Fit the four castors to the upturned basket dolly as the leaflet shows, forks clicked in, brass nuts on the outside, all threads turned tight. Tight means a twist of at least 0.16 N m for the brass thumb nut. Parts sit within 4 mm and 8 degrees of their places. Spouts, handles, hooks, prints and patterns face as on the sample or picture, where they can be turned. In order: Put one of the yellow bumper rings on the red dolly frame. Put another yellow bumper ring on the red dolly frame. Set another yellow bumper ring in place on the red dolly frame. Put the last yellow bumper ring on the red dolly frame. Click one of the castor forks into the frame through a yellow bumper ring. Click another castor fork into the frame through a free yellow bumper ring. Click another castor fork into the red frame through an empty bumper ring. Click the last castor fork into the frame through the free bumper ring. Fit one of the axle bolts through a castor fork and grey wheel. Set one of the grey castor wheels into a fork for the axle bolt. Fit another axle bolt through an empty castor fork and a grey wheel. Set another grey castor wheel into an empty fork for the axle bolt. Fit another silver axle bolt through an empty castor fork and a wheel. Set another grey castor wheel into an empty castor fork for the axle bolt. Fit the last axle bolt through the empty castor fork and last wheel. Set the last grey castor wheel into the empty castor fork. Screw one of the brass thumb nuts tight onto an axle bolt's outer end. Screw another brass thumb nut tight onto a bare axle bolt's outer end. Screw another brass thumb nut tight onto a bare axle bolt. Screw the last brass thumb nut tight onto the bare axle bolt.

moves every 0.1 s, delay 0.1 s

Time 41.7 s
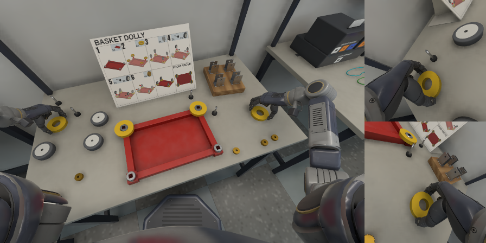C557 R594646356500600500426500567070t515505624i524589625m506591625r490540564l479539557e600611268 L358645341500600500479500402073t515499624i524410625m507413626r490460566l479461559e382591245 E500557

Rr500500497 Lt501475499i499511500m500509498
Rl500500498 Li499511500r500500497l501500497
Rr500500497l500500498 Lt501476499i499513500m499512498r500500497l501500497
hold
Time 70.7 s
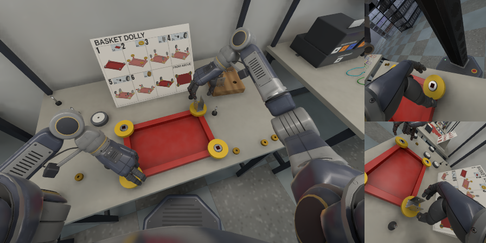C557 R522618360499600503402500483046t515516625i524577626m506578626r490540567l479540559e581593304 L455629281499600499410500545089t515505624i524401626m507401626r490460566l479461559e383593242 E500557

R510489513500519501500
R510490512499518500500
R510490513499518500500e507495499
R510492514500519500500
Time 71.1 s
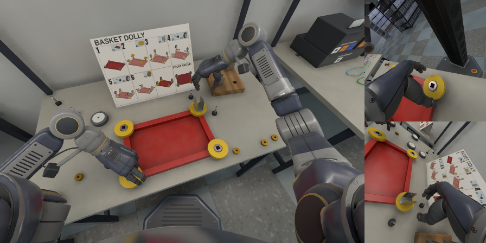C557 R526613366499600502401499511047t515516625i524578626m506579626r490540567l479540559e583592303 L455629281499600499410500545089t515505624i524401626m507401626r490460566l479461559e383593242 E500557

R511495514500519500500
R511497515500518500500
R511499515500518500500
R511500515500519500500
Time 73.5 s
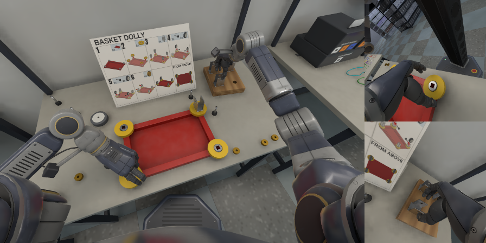C557 R547621397500600500482500598047t515516625i524578626m506579626r490540567l479540559e583592303 L455629281499600499410500545089t515505624i524401626m507401626r490460566l479461559e383593242 E500557

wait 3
R500502499
R500506499
R500512499
R501517499
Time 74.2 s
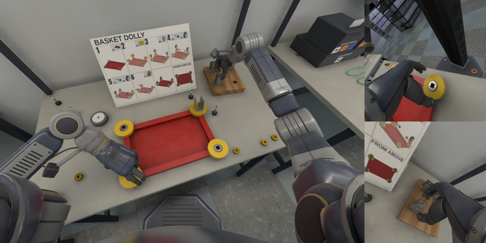C557 R547623397500600500482500598047t515516625i524578626m506579626r490540567l479540559e582593303 L455629281499600499410500545089t515505624i524401626m507401626r490460566l479461559e383593243 E500557

R501519499
R501518499e500504497
R500513500
R501508499
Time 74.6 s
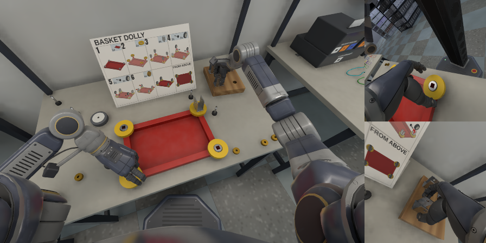C557 R547631397500600500482500598047t515516625i524578626m506579626r490540567l479540559e582596301 L455629281499600499410500545089t515505624i524401626m507401626r490460566l479461559e383593242 E500557

R500503499
hold
R500499499
Rt500505500i500495500m500495500
Rt500508500i500491500m500491500
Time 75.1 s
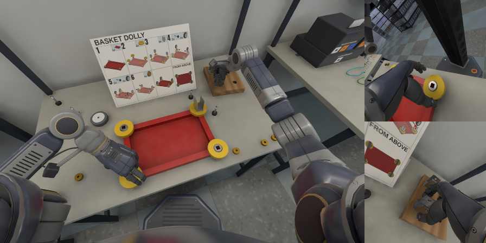C557 R547633398500600500482500598047t515516625i524578626m506579626r490540567l479540559e582596301 L455629281499600499410500545089t515505624i524401626m507401626r490460566l479461559e383593242 E500557

Rt501514498i499493499m500493498r500500498
Rt500503499m500496499r500500499
Rt500501500i500498500m500497500
Rt501518495i499488497m499489497r500500499l500500499
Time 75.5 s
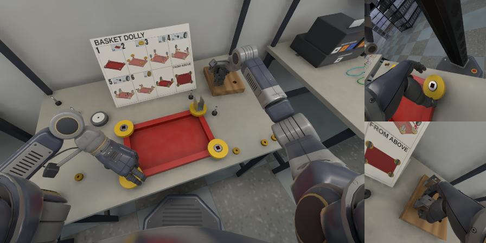C557 R547633398500600500482500598031t516525624i523571625m506571625r490540565l479540559e582596301 L455629281499600499410500545089t515505624i524401626m507401626r490460566l479461559e383593242 E500557

Rt504538485i498479494m499481493r500500497l500500497
Rt506547476i497475491m499477489
Rt506545477m499478490r500500497
Rr500500497l501501498
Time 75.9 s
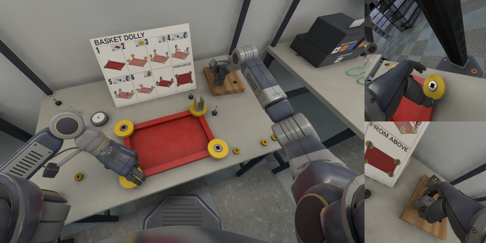C557 R547633397500600500482500598027t515526624i524568625m506568625r490540563l479540557e582596301 L455629281499600498410500545089t515505624i524401626m507401626r490460566l479461559e383593242 E500557

Rt505540481i497477492m499479491l501501498
Rt503534486i498481494m500483493r500500497l500501498
Rt502527491i498485496m500487495r500500497l500500498
Rt501519494i499489497m500490497l500500498
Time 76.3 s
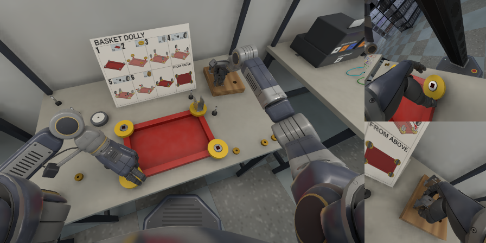C557 R547633397500600500482500598026t516527624i523568625m506568625r490540560l479541554e582596301 L455629281499600499410500545089t515505624i524401626m507401626r490460566l479461559e383593242 E500557

R501496499t500514496i499491498m500493498r500501497l500500498
R500492499t500512497i500493498m500494498l500501498
R499484498501499500500i499493499
R497478497501498500500t501519495i499490498m500491497r499502499
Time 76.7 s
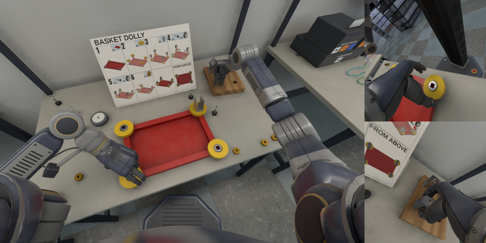C557 R547632398500600500482500598028t515525624i524568625m506569625r491541557l479541552e582596301 L455629281499600498410500545089t515505624i524401626m507401626r490460566l479461559e383593242 E500557

R491475493500495500500t503529490i498485496m499487495
R483474488499492500500t503532488i498484495m499485494
R473476482500487500500t504531489i498484495
R465478478500484500500t503530489
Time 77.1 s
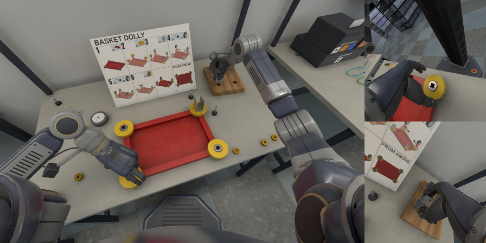C557 R543622395500600500475500597027t515526624i524568625m506568625r490543556l478542551e583593302 L455629281499600498410500545089t515505624i524401626m507401626r490460566l479461559e383593242 E500557

R461480475500482500500t503529490m500486495e497496504
R460480474500481500500t503526491i498486496m500487495e496494506
R460482474500481500500t503524493i498487497m500488496
R459483474500481500500t503522493i498488497m499489496
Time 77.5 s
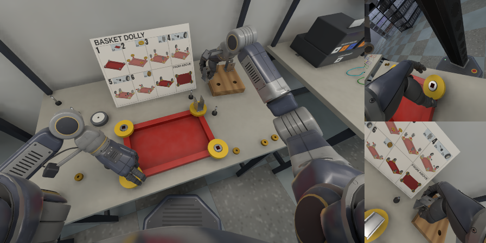C557 R527613385500600501450500587027t515526624i524568625m507568625r490543556l478542551e582592304 L455629281499600498410500545089t515505624i524401626m507401626r490460566l479461559e383593242 E500557

R459487474499481500500t503521494i499489497m499490497
R458491474499481500500t502519495i499490497m499491497
R458495473500481501500t502518495
R458498472500481501500t502518495e485497506
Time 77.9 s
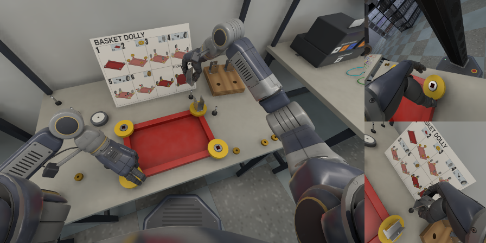C557 R508607374501600500428500569028t515525624i524568625m506568625r490543556l478542551e576590307 L455629281499600498410500545089t515505624i524401626m507401626r490460566l479461559e383593243 E500557

R457499473500481500500t502519495
R457499473500481500500t502522493i498488497m500490496
R457500472500481500500t503524493i498487497m500489496
R458499473500481500500
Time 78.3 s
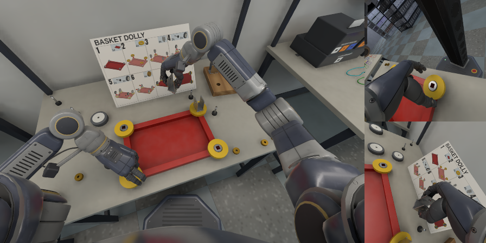C557 R489607362500600500411500545028t515525624i524568625m506568625r490543556l478542551e568589309 L455629281499600499410500545089t515505624i524401626m507401626r490460566l479461559e383593242 E500557

R458500473500481501500t503525492i499487496m499488496
R458502473500482501500t502524492m499489496
R458504473500482500500t502523493i499488496
R458506473500481500500e469492503
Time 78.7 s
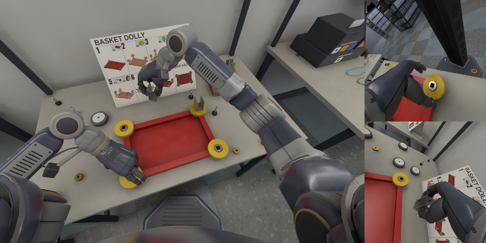C557 R470608351500600500402500518027t515525624i524568625m506568625r490543556l478542551e556588311 L456629281499600498410500545089t515505624i524401626m507401626r490460566l479461559e384593243 E500557

R458507473500481501500e468492501
R459508473500482501500e467494498
R460510474500482500500
R463511476500483500500
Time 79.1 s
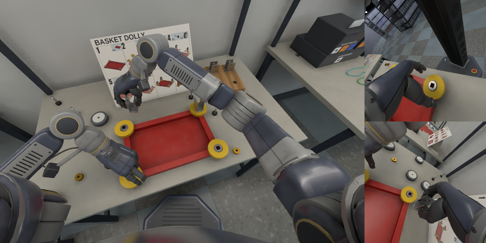C557 R452612339500600500401500489027t515525624i524568625m506568625r490543556l478542551e542585312 L456629281499600499410500545089t515505624i524401626m507401626r490460566l479461559e384593243 E500557

R472512481500487501500
R481513486500491501500
R491512492500495500500
R497508496
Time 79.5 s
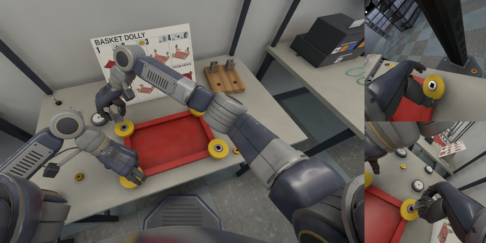C557 R439617331500600500405500469027t515525624i524568625m506568625r490543556l478542551e530583309 L456629281499600498410500545089t515505624i524401626m507401626r490460566l479461559e384593243 E500557

hold
R501500499501500501500
hold
hold
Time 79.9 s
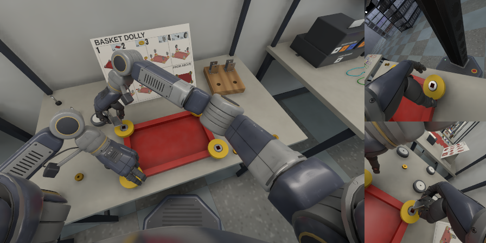C557 R437620330500600500405500468027t515525624i524568625m506568625r490543556l478542551e528584308 L456629281499600499410500545089t515505624i524401626m507401626r490460566l479461559e384593243 E500557

hold
hold
hold
hold
R502499499
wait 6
R502500498
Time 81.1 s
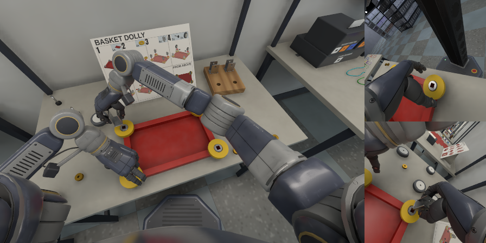C557 R438620330500600501405500468027t515525624i524568625m506568625r490543556l478542551e529584308 L456629281499600499410500545089t515505624i524401626m507401626r490460566l479461559e384593243 E500557

R504502497
R506505497
R507507497500501500500
R505507498
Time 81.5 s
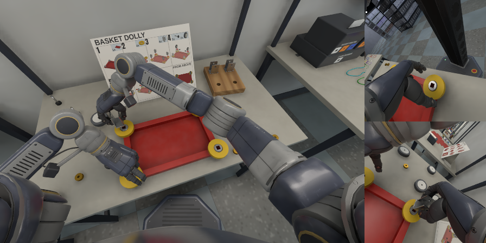C557 R439622330500600500405500468027t515525624i524568625m506568625r490543556l478542551e530586308 L456629281499600499410500545089t515505624i524401626m507401626r490460566l479461559e384593243 E500557

R503507498
R502507498
R501505499
R501503499
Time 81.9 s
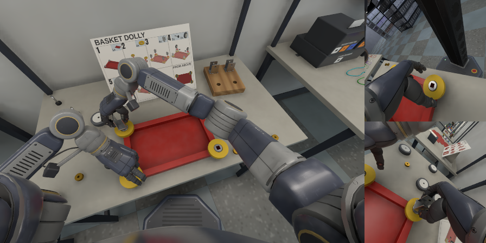C557 R440625329500600501405500468027t515525624i524568625m506568625r490543556l478542551e532588308 L456629281499600499410500545089t515505624i524401626m507401626r490460566l479461559e384593243 E500557

R501502499
Rt503524493
hold
hold
hold
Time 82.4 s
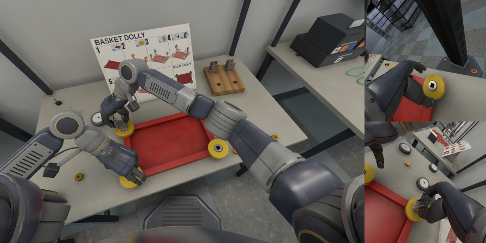C557 R440626330500600501405500468027t515525624i524568625m506568625r490543556l478542551e532589307 L456629281499600498410500545089t515505624i524401626m507401626r490460566l479461559e384593243 E500557

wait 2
R501500498t505534487i497482495m499484494
R501502498t506542480i497477492m499480491
R501505499t506543480
R501507499m499480491
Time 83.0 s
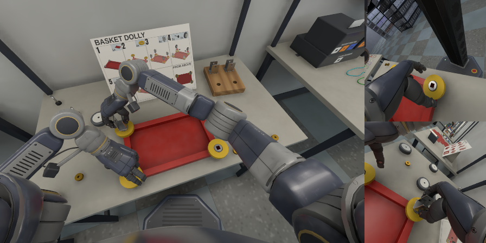C557 R440627329500600501405500468026t516526624i524568625m506568625r490543556l478542551e532589307 L456629281499600499410500545089t515505624i524401626m507401626r490460566l479461559e384593243 E500557

R501508499t505540482m499480492
R501509499t504536485i497480493m499483493
R501509499t504530489i497483495m499486495
R501508498t503526492i497485496m499488496
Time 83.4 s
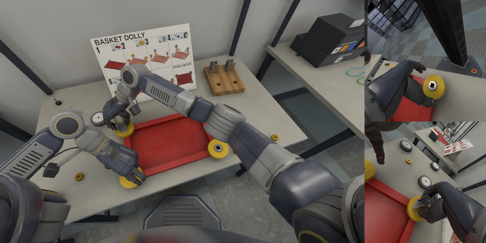C557 R440631330500600500405500468027t516526624i525567625m507568625r490543556l478542551e532591306 L456629281499600498410500545089t515505624i524401626m507401626r490460566l479461559e384593243 E500557

R502511498t503523493i498487497m499489497
R502514498t503522494i498488497m499490497e502503499
R502517499500500499500t501520494i499489497
R502519499t502525492i498487496m499488496
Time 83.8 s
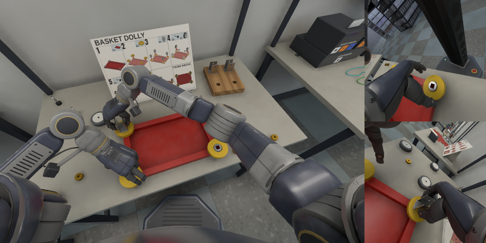C557 R439631330498600501405499468027t516525624i524567626m506567625r490543556l478542551e531591307 L455629282499600499410500545089t515505624i524401626m507401626r490460566l479461559e383593243 E500557

R503519499t503534487i498483494m499484493
R503519497t504542482i497479493m499481492
Rt505547477i497476491m499478490
Rt505548476
Rt505546477
Rt504543480i496479492m499480491
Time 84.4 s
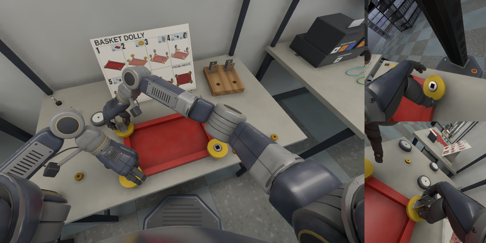C557 R439632331497600502405498469026t516525624i524566625m506566625r490543556l478542551e531591307 L455629282499600499410500545089t515505624i524401626m507401626r490460566l479461559e383593244 E500557

Rt503537485i497482494m499484493
R502517497t502531489i498485495m499487495r500501500
R502515497t502527491i499487496m499488496
R502511497t501525493i498488497m499490497
R503506497t501524493i498489497
R502501497t501526493i498488497m500489496
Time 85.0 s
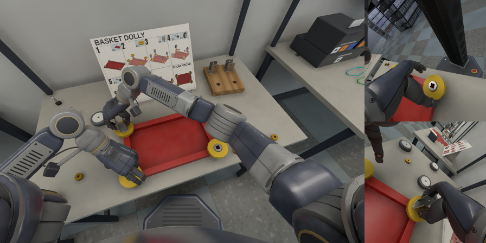C557 R439631330498600501405499469027t516524624i524567625m506567625r490543555l478542551e531591307 L455629282499600499410500545089t515505624i524401626m507401626r490460566l479461559e383593243 E500557

R502497498t502530490i498485496m500487495
R502495498t503535487i498483494m500485493
R502494498t503534487
Rt503532489i498483495m499485494 L502499498500500500500
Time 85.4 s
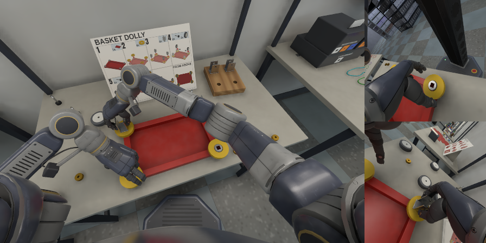C557 R440631330500600501405500469027t516525624i524567625m507567625r490543556l478542551e532590306 L456629281499600498410500545089t515505624i524401626m507401626r490460566l479461559e384593242 E500557

Rt503530489i498484495m499486494
Rt502529490i498485496m499486495
Rt502526491i498487496m499488495 L501500499
Rt502523493i498488496m499489496
Rt502521494i498488497m499490496
Rt502520494i499489497m500490496
hold
Rt502522494i499488497m500489496
Rt503525492i498486496m500487495
Rt503529490i498484495m499485494
Rt503528490m499486494
R502496498t503527491
R501497498i499485495
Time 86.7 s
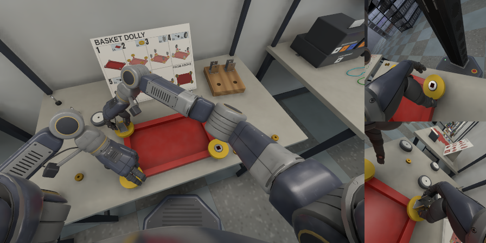C557 R440631329500600501405500469027t515525624i523568626m505568625r490543556l478542551e532591306 L456629281499600498410500545089t515505624i524401626m507401626r490460566l479461559e384593242 E500557

R501498498
R502499498t502521494i499489497m500490496
R502500498t501507498i499496499m500497499
Rt500499500i499501500m500501500
Rt500498500i500502500m500502500
Rt500497500i500503500m500503500
Rt500496500i500504500m500504500
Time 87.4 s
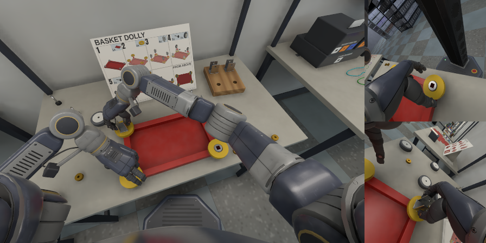C557 R440631330499600501405500469031t515523625i523569626m505569625r490543556l478542551e532591306 L456629281499600498410500545089t515505624i524401626m507401626r490460566l479461559e384593243 E500557

Rt500493500i500507500m500508500r500497503l500499501
Rt500495500m500505500r500498504l501498505
Ri500503500m501503500r500498509l500499504
Rr500499508l500499503
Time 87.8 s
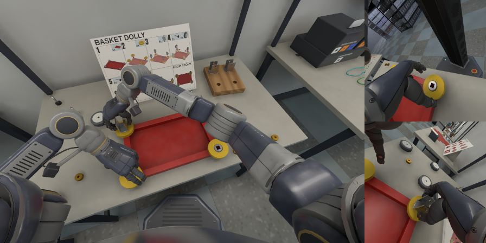C557 R440631330500600501405500469044t515517625i523576626m506576625r490541558l478540553e532591307 L456629281499600498410500545089t515505624i524401626m507401626r490460566l479461559e384593243 E500557

Rt500501500r499499507l500500502
Rr499500508
Rl500500502
hold
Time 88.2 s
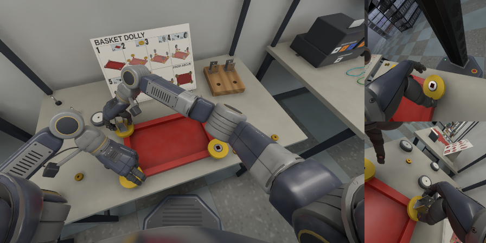C557 R440631330499600501405500469044t515517625i523576626m506576625r490539567l478540556e532591307 L456629281499600498410500545089t515505624i524401626m507401626r490460566l479461559e384593243 E500557

Rr500501504l500500502
R500499499
R500492499r500501502
R500483499r500501502
R501470499r500500496l501499501
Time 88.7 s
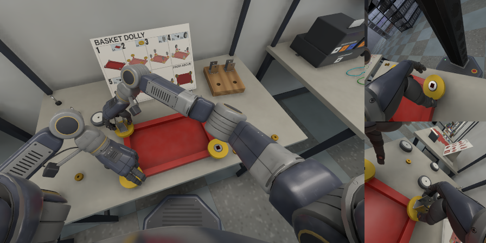C557 R440630330500600501405500469044t515518625i523576626m506576625r490540572l478540559e532590307 L456629281499600498410500545089t515505624i524401626m507401626r490460566l479461559e384593243 E500557

R502462499r500500494
R501465499e499482507
R501473499r500500498
R501485499r500500499
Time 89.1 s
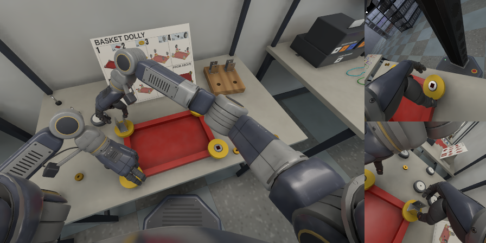C557 R440616329499600501405500468044t515518625i523576626m506576625r490540567l479539560e531584309 L456629281499600498410500545089t515505624i524401626m507401626r490460566l479461559e384593243 E500557

R501495499
hold
hold
hold
hold
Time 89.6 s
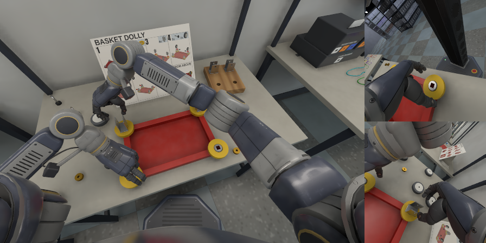C557 R440612329500600501405500468044t515518625i523576626m506576625r490540567l479539560e531582310 L456629281499600498410500545089t515505624i524401626m507401626r490460566l479461559e384593243 E500557

B500498504
B501493517
B502485535
B504478550
